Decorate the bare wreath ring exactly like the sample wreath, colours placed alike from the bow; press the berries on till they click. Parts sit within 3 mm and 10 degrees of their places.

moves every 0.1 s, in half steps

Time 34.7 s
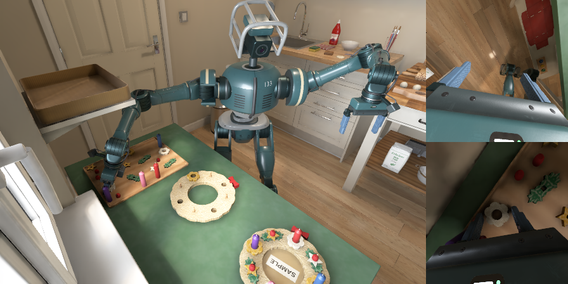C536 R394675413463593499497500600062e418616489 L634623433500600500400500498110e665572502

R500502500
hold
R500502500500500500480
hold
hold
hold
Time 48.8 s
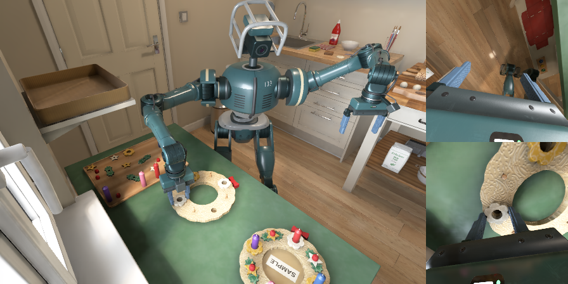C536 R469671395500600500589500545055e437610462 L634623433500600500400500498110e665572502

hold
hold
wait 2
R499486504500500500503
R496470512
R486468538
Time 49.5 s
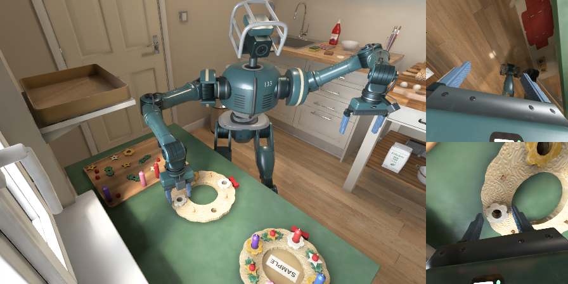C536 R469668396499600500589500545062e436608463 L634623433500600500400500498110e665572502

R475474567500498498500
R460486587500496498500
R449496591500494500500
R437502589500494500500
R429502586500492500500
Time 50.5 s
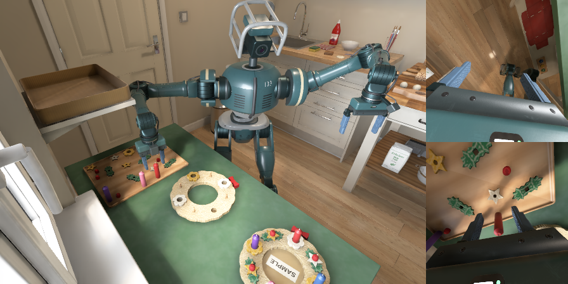C536 R435665438500600500584500554062e412613510 L634623433500600500400500498110e665572502

R417502572500494500500
R417502574502494500500
R415502573502494500500e505522580
R416504571500494500500e510524575
R418506570500494500500e513522571
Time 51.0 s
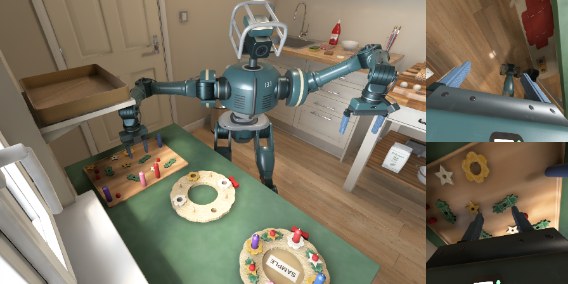C536 R413666457500600500580500559062e412619533 L634623433500600500400500498110e665572502

R424508567e513512557
R436512559502496502500e513510547
R455514539e509510530
R474514522e505502517
R489508508e501498504
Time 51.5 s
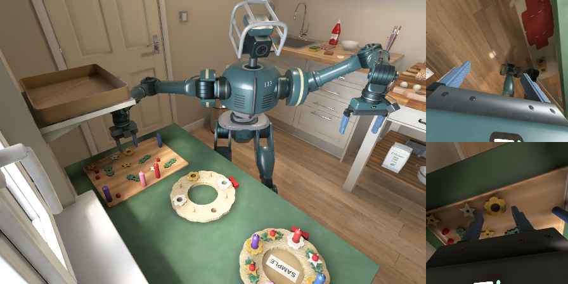C536 R398669470500600500579500562062e415621544 L634623433500600500400500498110e665572502

hold
hold
hold
hold
R498508500
R496516501500502500500
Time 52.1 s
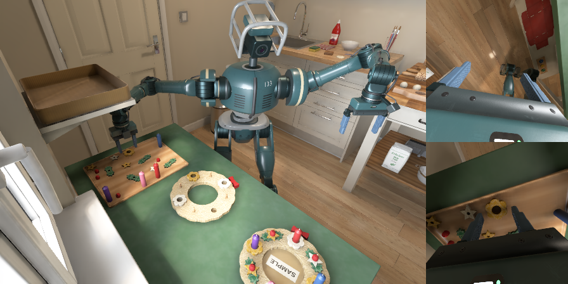C536 R398671471500600500579500562062e415621544 L634623433500600500400500498110e665572502

R496524501
R498526502
R500520500
R500512500
R500506500
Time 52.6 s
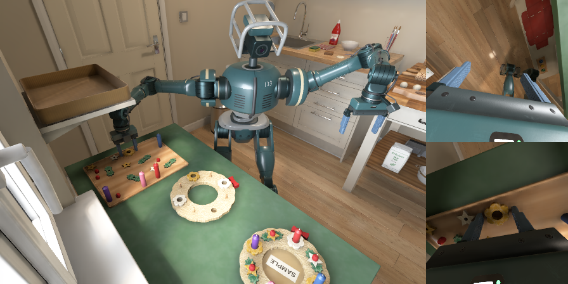C536 R397676471500600500579500561062e415621544 L634623433500600500400500498110e665572502

hold
hold
hold
R500500500500500500480
hold
hold
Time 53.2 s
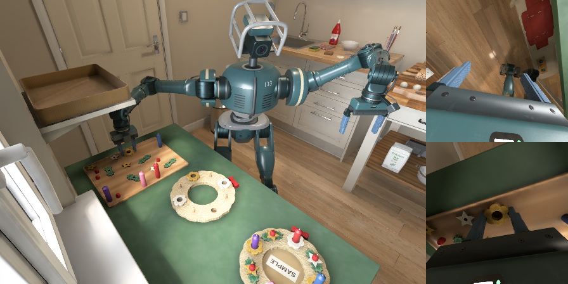C536 R397676471500600500579500561050e415621544 L634623433500600500400500498110e665572502

hold
hold
R500500500500500500492
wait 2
R500484500
R505468497
R524456488e498506489
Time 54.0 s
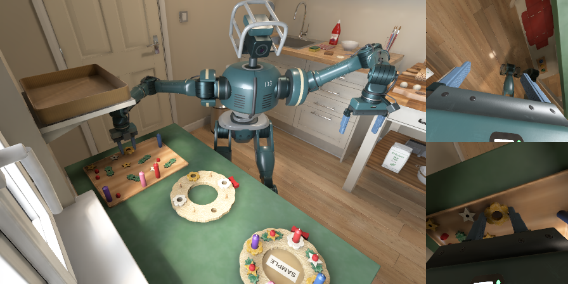C536 R398671470500600500579500561049e415620544 L634623433500600500400500498110e665572502

R549454475
R572462465500502500500
R590474458500504498500
R599486453500504498500
R601494452500504498500
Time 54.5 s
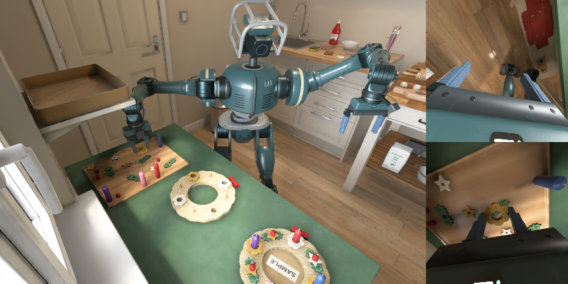C536 R420664460500600500581500559049e413619536 L634623433500600500400500498110e665571502

R601498452500504498500
R601500450500506500500
R599502449500506500500
R598502447498504498500
R594502444498504498500
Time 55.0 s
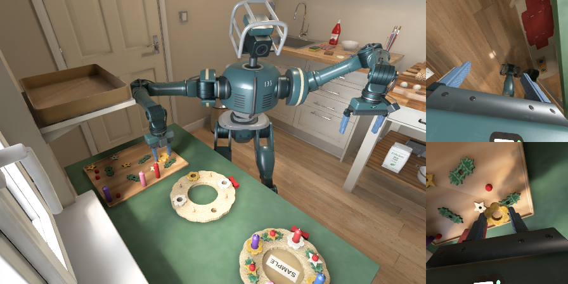C536 R447664446500600500583500555049e411614515 L634623433500600500400500498110e665571502

R591500438500506500500
R586500431500506500500e525476395
R583502426498504500500e533474398
R577500423498504500500
R574500419500506500500
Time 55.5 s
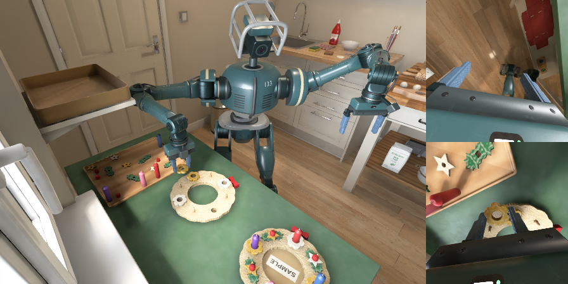C536 R469664427500600500586500551049e419608487 L634623433500600500400500498110e665572502

R571502412
R565502411498504500500
R563502411498506500500
R563502409
R561504409498504500500e583498428
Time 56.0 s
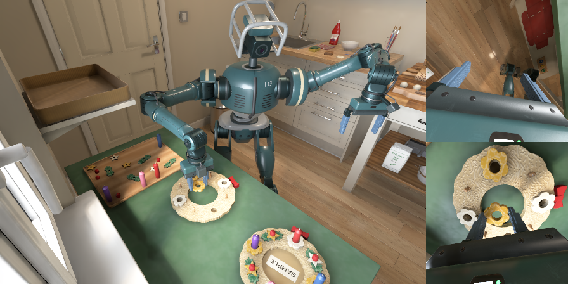C536 R488664403500600501588500547049e437607463 L634623433500600500400500498110e665572502

R561504411498504500500e587498435
R554508420e586504445
R548512429498502500500
R532514451
R515512472
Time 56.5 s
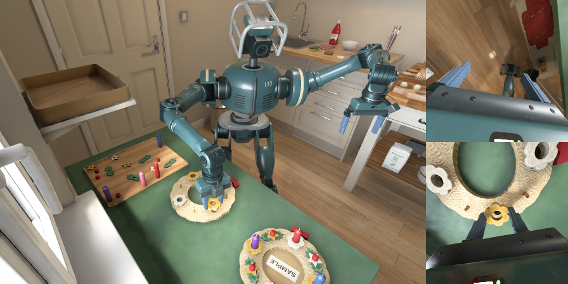C536 R500667385500600500589500545049e459608449 L634623433500600500400500498110e665572502

R502510488
R499504496
hold
hold
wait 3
R502506502
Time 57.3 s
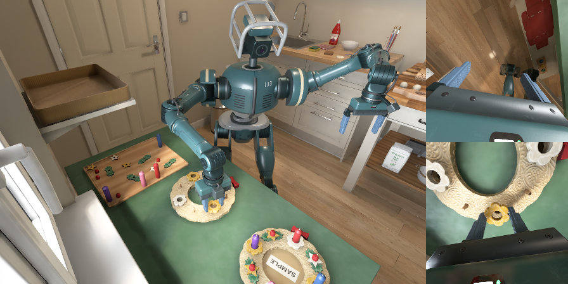C536 R501668384500600500589500545049e460609448 L634623433500600500400500498110e665572502

R502512502500498500500
R502516502
R502516500
R500512500
R500508500
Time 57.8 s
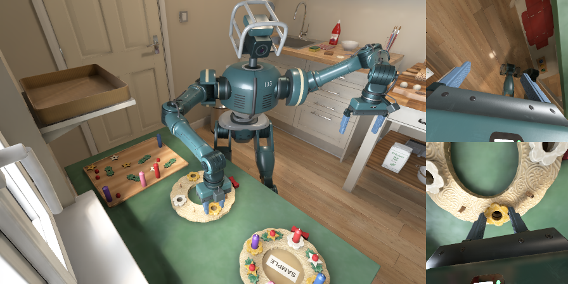C536 R501671385500600500589500546049e460611448 L634623433500600500400500498110e665572502

hold
hold
hold
R500500500500500500510
hold
hold
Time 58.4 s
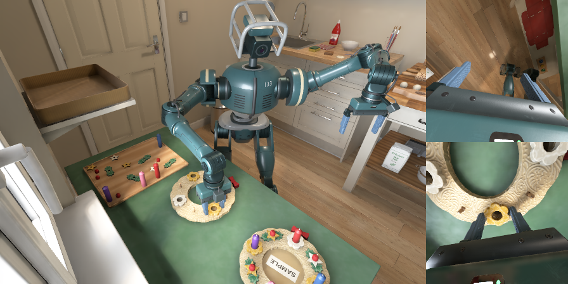C536 R501672385500600500589500546059e460611448 L634623433500600500400500498110e665572502

hold
hold
hold
R500484500
R494470501
R471462501500498500500
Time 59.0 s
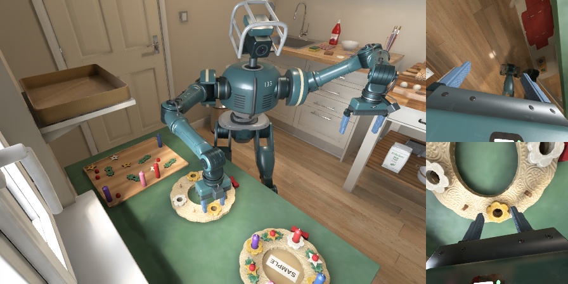C536 R500668385500600500589500546059e460609448 L634623433500600500400500498110e665572502

R445466503500494500500
R419478509500486500500
R402492517500478500500
R398496528500474500500
R403496539502474500500
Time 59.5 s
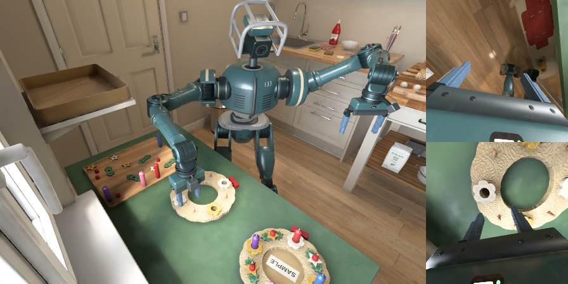C536 R476663390500600500579500561059e445607456 L634623433500600500400500498110e665572502

R405496547502474500500
R406498554500472500500
R410498556500472500500
R410498558500474500500
R412498559502474500500e448498569
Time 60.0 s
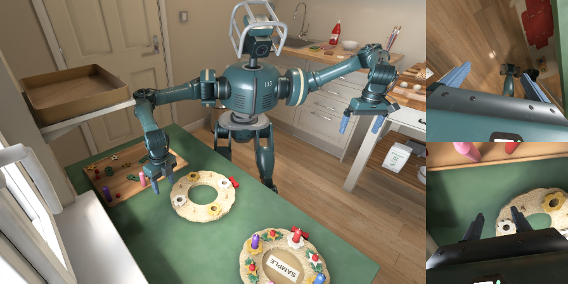C536 R452663404500600499562500579059e427608473 L634623433500600500400500498110e665572502

R410498558502472500500
R412498559500472500500
R412500559500474500500
R412504559502474500500
R414510557502474500500
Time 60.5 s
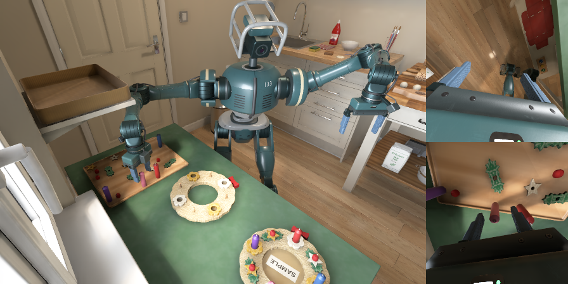C536 R427663420500600500540500592059e416610493 L634623433500600500400500498110e665572502

R425518551500480500500
R436524542500488502500
R459526526
R482524513
R495514503
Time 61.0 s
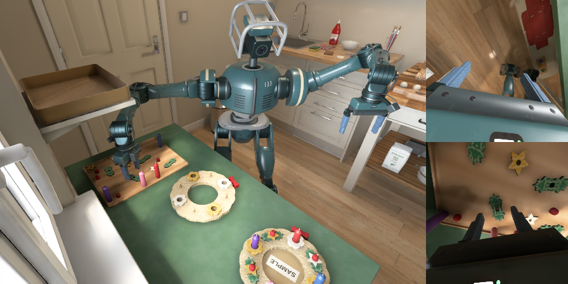C536 R416669428500600500533500595059e413613503 L634623433500600500400500498110e665572502

R498504502500500500500
hold
hold
hold
R502508500500500500479
R502516500
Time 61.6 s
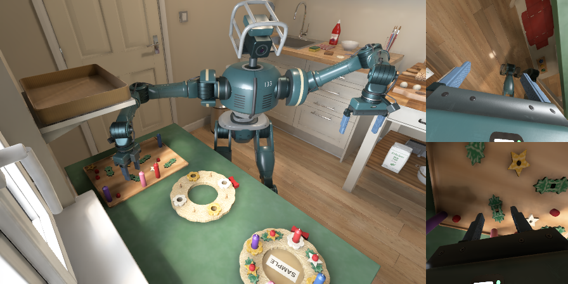C536 R416671428500600500533500595054e413613503 L634623433500600500400500498110e665572502

R500524500
R500526500500502500500
R500522500
R500514500
hold
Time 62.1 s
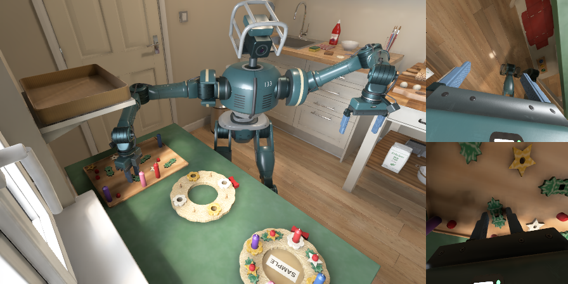C536 R416676428500600500533500594038e413614503 L634623433500600500400500498110e665572502

R500502500
hold
hold
R500500500500500500480
hold
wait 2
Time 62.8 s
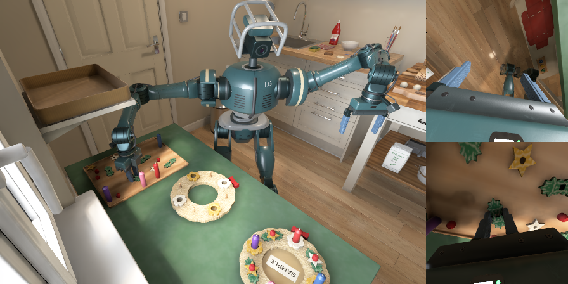C536 R416676428500600500533500594026e413614503 L634623433500600500400500498110e665572502

hold
hold
R500500500500500500491
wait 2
R503486505
R512474512
R532472529
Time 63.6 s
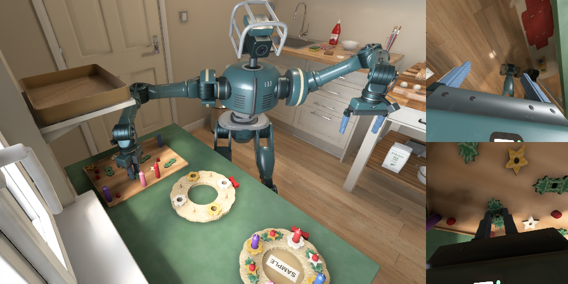C536 R418672430500600500533500594025e413614504 L634623433500600500400500498110e665572502

R553478545
R573484552
R585488550500498498500
R595490538
R600490520
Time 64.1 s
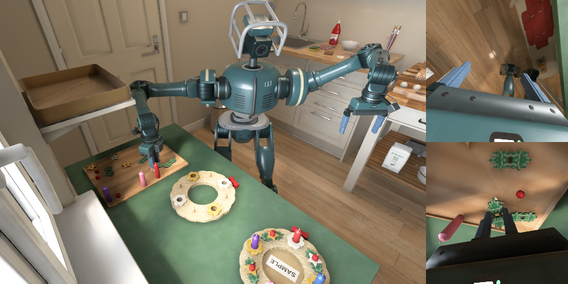C536 R439669442500600499533501595025e411614513 L634623433500600500400500498110e665572502

R601490500502498498500
R604490484e513484433
R601490474e519478420 Le500494500
R599490465e526480413
R595490461e532484412
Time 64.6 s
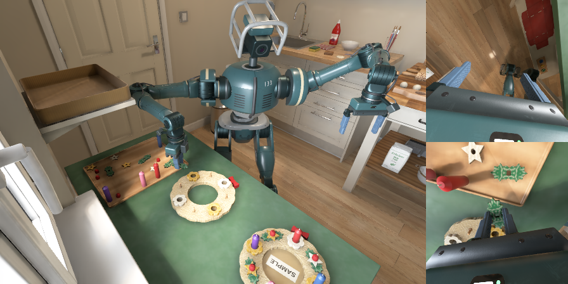C536 R466666436500600500532500595025e415610495 L634623433500600500400500498110e665571502

R597490461500498500500e541482409
R597488465
R598490471
R590494480498498498500
R577500488
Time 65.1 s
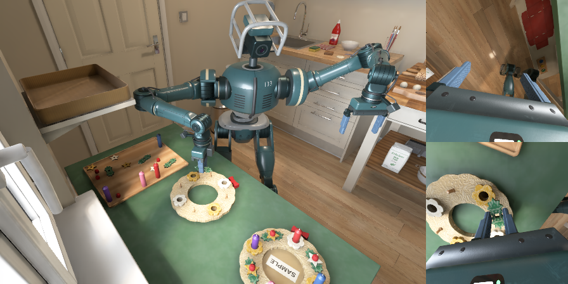C536 R491664429500600500530500595025e428607472 L634623433500600500400500498110e665571502

R552506494
R531510497
R514506498
hold
hold
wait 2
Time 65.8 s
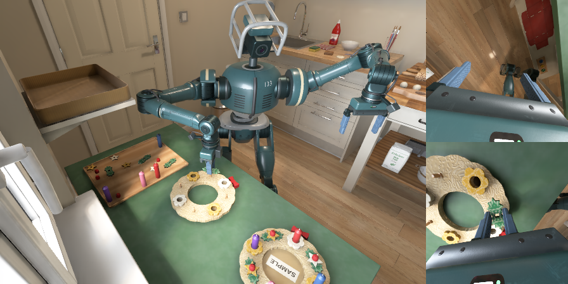C536 R497665428500600500530500595025e433607467 L634623433500600500400500498110e665571502

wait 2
R498502500
R496504499500502500500
R494508499
R496510499
R500510500
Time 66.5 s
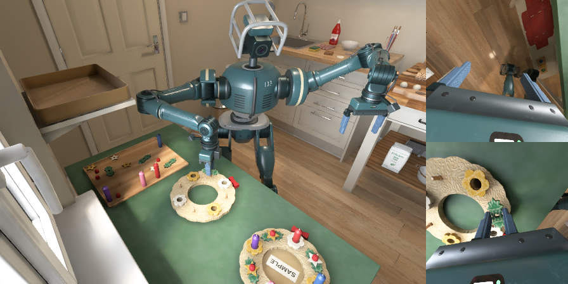C536 R496667428500600500531500595025e432608468 L634623433500600500400500498110e665571502

R500510500
R500512502
R500512502
R500512500
R500510500
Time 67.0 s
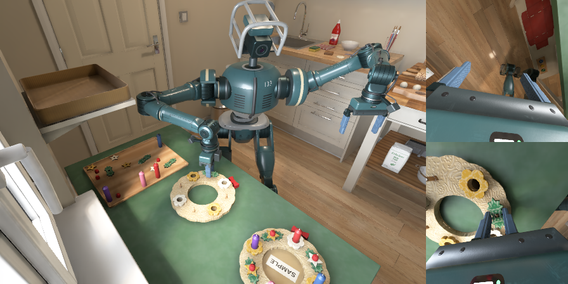C536 R496670428500600500531500595025e432609467 L634623433500600500400500498110e665571502

R500510500
R500512500
R500512500
R500510500
R500508500
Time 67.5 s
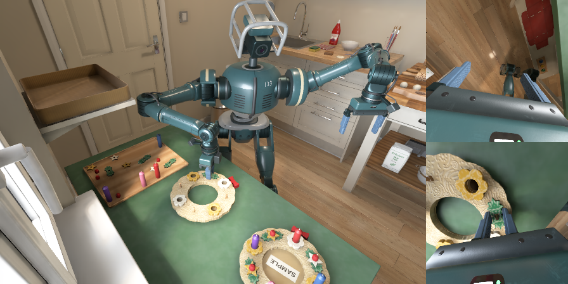C536 R496672428500600500531500595025e432610467 L634623433500600500400500498110e665571502

R500504500
hold
hold
R500502500500500500510
hold
hold
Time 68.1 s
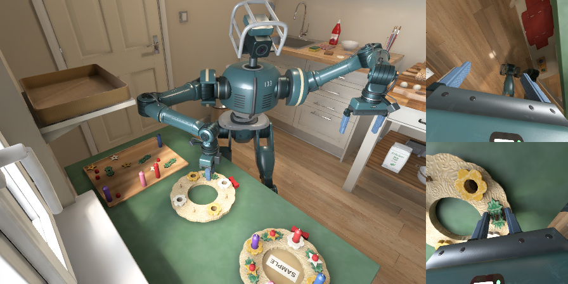C536 R496673428500600500531500595035e432610467 L634623433500600500400500498110e665571502

hold
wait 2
R498486500500500500503e500486502
R489472502
R465468515500502500500
R437472528500506500500
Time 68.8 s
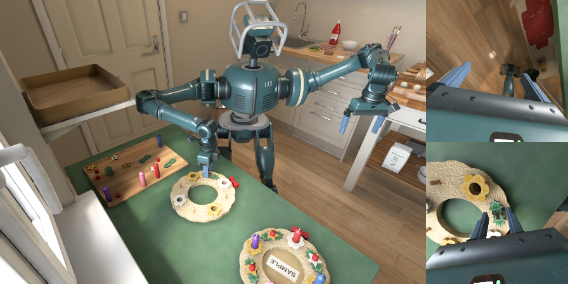C536 R493668429500600500532500595038e430608470 L634623433500600500400500498110e664572502

R415480537500510500500
R404490541502514500500
R400496543502518500500
R400498541500520500500
R399500538500522500500
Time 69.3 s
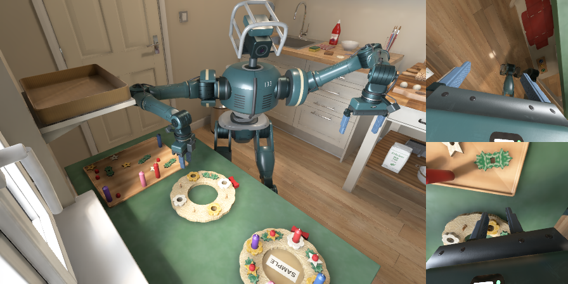C536 R468665440500600500545500589038e415611495 L634623433500600500400500498110e665572502

R397500534502522502500
R392502527502522502500
R391502521500520502500
R392500515500520500500
R392500507500522500500
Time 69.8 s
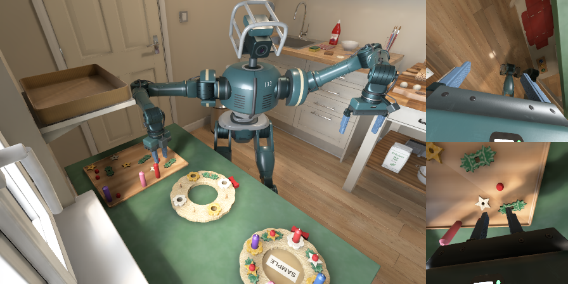C536 R439666447501600500561500579038e411615517 L634623433500600500400500498110e665572502

R391502497500522502500
R390502490502520502500
R391500484502520502500
R394502481500520502500
R394502477500520502500
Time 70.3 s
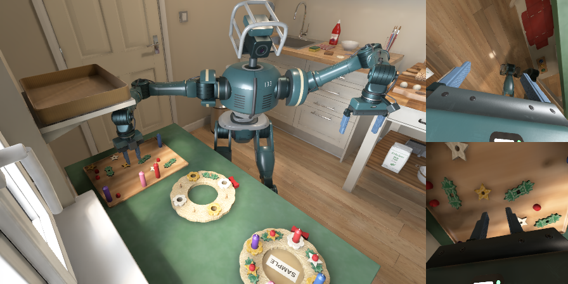C536 R410666444500600500576499565038e411615519 L634623433500600500400500498110e665572502

R396504477500518502500
R404508478500514502500
R418512481500510502500
R444514485
R471514491
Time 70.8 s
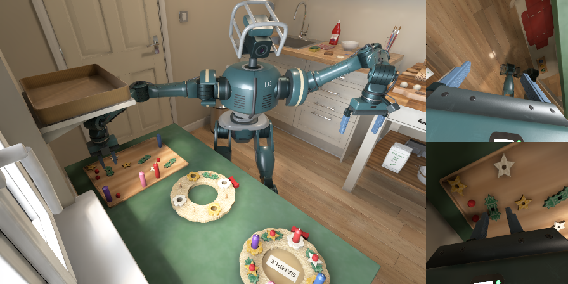C536 R387668439500600501583499556038e412614510 L634623433500600500400500498110e664572502

R489508494e501494494
Re500494498
hold
hold
hold
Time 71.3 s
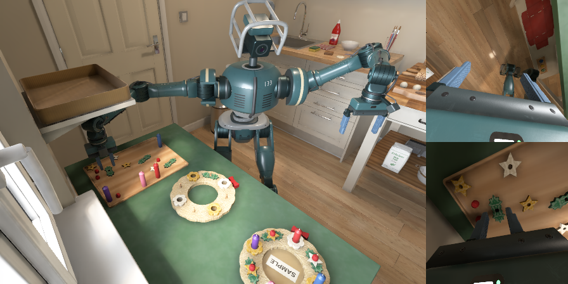C536 R386669438500600500583500556038e412614509 L634623433500600500400500498110e665571502

R502510498
R503518496500498500500
R503524496
R500526498
R500522500
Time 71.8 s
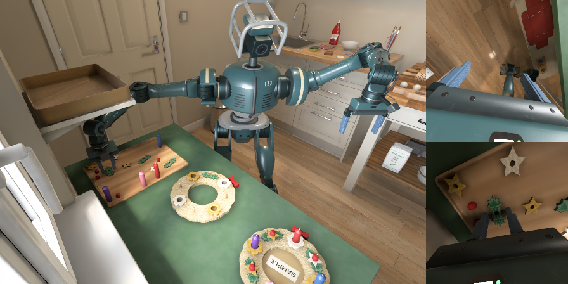C536 R386675438500600501582500557038e412614508 L634623433500600500400500498110e665571502

R500514500
R500508500
hold
hold
R500500500500500500480
hold
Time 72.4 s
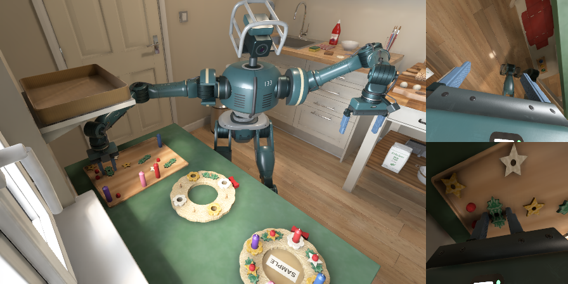C536 R386676438500600500582500557036e412614508 L634623433500600500400500498110e665571502

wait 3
R500500500500500500491
hold
hold
R505486495
R513474484
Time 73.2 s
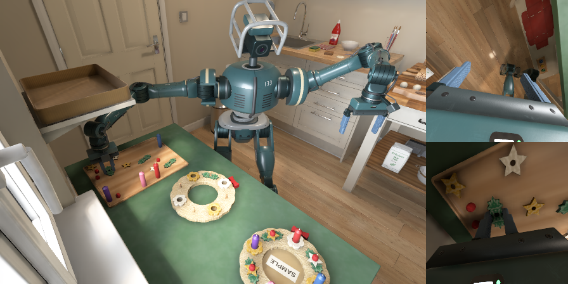C536 R386675437500600500582500557025e412614508 L634623433500600500400500498110e665571502

R533474459498504500500
R551480435500512500500
R566486419500522500500
R570490416500530500500
R576492419500534500500
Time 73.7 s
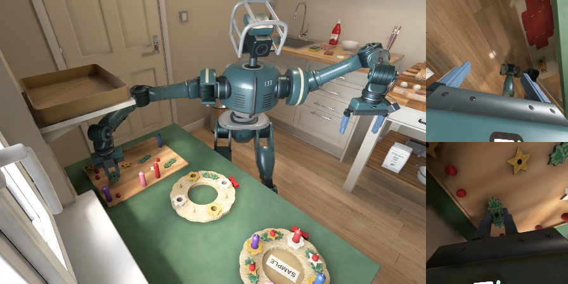C536 R400670421500600500590500544025e415614495 L634623433500600500400500498110e665571502

R580490420500536500500
R585490427498536500500
R591490436498536500500e531490444 Le500500500
R601492452498536500500
R604490472500536500500
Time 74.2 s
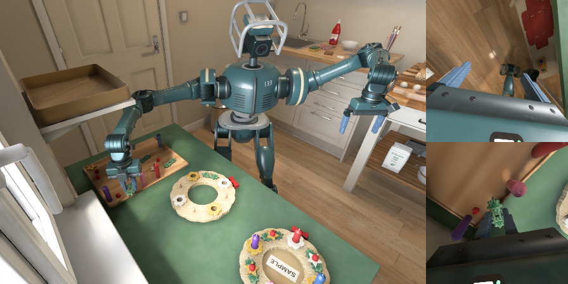C536 R424667403500600500599500512025e423612478 L634623433500600500400500498110e665571502

R607490501500538500500
R608490523500538500500
R603488537500536500500
R601488541500534498500
R596492534500528498500
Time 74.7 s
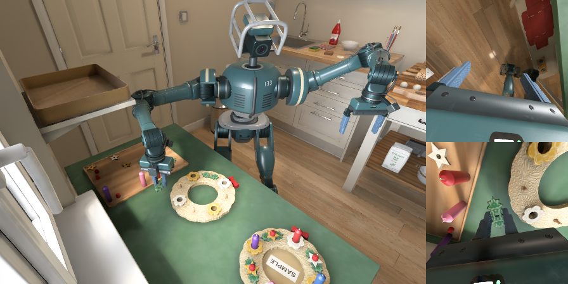C536 R453664408499600500598501479025e424612478 L634623433500600500400500498110e665571502

R585498524500520498500e510490485
R563506514500512498500e511496484
R537508508e508500489
R518508503
hold
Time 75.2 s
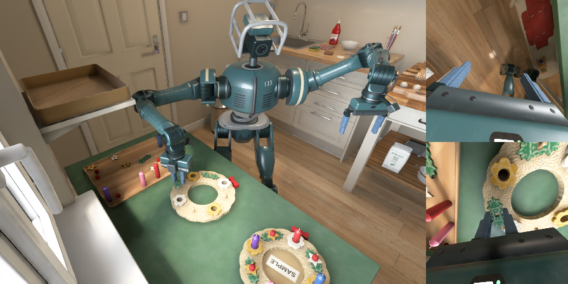C536 R467665412500600500595500469025e425611475 L634623433500600500400500498110e665571502

hold
hold
hold
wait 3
R500504500
R502508500500498500500
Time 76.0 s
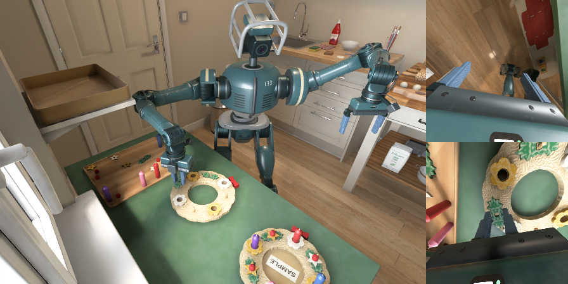C536 R467666412500600500595500469025e425611475 L634623433500600500400500498110e665571502

R502510500
R500510500
R500510500
R500510500
R500510500
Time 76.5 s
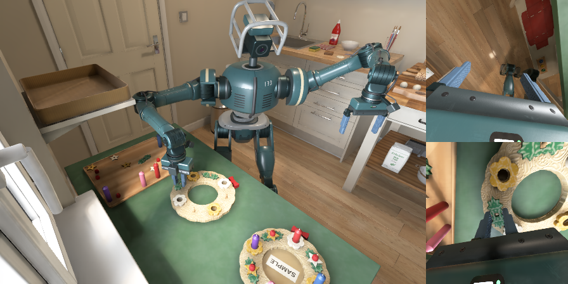C536 R467669412500600500595500470025e425612475 L634623433500600500400500498110e665571502

R500510500
R500512500
R500512500
R500510500
R500510500
